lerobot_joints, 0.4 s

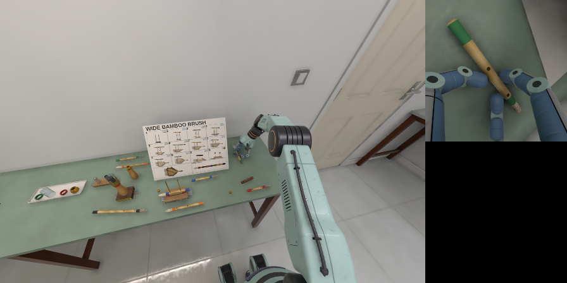R joints 19 61 54 32 69 -63, 608 -97 8, 1 47 -88, 86 44 24, 21, tips 0 -21 132, 12 7 148, -17 11 132. Torso joints 246. Base. Camera 54 192 698, 70 -16 -70, -22 -98 0
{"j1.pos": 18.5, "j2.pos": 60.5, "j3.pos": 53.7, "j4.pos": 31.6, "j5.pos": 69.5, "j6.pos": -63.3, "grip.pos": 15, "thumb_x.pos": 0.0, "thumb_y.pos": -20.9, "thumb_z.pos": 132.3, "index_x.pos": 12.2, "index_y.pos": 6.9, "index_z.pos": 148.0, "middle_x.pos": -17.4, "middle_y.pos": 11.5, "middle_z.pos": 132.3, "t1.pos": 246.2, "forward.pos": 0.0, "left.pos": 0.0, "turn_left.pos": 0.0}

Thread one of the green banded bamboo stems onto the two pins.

{"j1.pos": 18.6, "j2.pos": 59.5, "j3.pos": 54.2, "j4.pos": 31.3, "j5.pos": 69.9, "j6.pos": -63.1, "grip.pos": 4, "thumb_x.pos": 0.0, "thumb_y.pos": -21.1, "thumb_z.pos": 133.1, "index_x.pos": 4.4, "index_y.pos": 2.4, "index_z.pos": 144.8, "middle_x.pos": -17.1, "middle_y.pos": 11.7, "middle_z.pos": 132.3, "t1.pos": 246.1, "forward.pos": 0.0, "left.pos": -0.1, "turn_left.pos": 0.0}
